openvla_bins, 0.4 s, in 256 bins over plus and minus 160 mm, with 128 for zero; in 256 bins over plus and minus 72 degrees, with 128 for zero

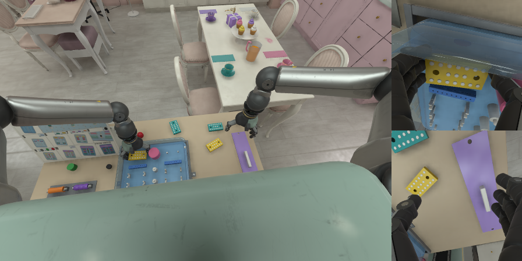R 218 0 711, -1 47 88, 99 12 -6, 103, tips 0 -61 146, 23 60 147, 0 59 147, -23 59 147. L -311 118 760, -13 55 83, 97 -10 22, 85, tips 0 54 145, 23 -41 146, 0 -49 147, -23 -51 146. Base. Camera 782, 0 -47 -88

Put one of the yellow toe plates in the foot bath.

128 128 128 128 128 128 209 128 128 128 128 128 128 128 128 128 128 128 128 128 128 129 128 128 128 171 128 140 127 128 127 128 128 119 128 128 119 128 128 128 128
